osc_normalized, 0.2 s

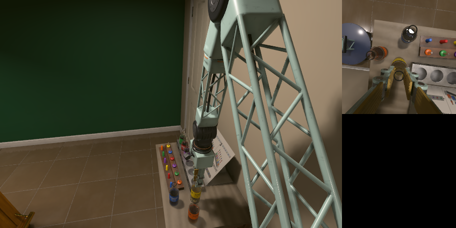R 593 -35 210, 0 0 -100, 100 -1 0, 26. Base. Camera 69 195 967, 84 -14 -52, -16 -99 0

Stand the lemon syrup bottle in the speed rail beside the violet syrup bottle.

[0.148, -0.017, 0.209, 0.000, 0.000, 0.000, 1.00, 0.000, 0.000, 0.000]
